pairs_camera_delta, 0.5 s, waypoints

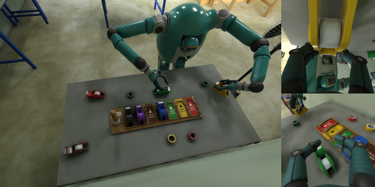R 175 -54 889, 76 60 26, -45 77 -45, 36, tips 0 -27 145, 12 26 146, -12 27 147. L 601 -66 989, -43 -11 90, -79 52 -31, 38, tips 0 28 145, 12 -28 147, -12 -28 146. Base. Camera 879, 3 -50 -87

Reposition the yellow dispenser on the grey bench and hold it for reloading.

R: position x=+0 y=+0 z=+0 rotation rx=+0.0 ry=+0.0 rz=+0.0 grip=+1 thumb thumb_x=+0 thumb_y=+0 thumb_z=+0 index index_x=+0 index_y=-1 index_z=+0 middle middle_x=+0 middle_y=+0 middle_z=+0 | L: position x=-6 y=+32 z=+18 rotation rx=+0.1 ry=-2.0 rz=-3.5 grip=+7 thumb thumb_x=+0 thumb_y=+5 thumb_z=+1 index index_x=+0 index_y=-4 index_z=+0 middle middle_x=+0 middle_y=-4 middle_z=+0
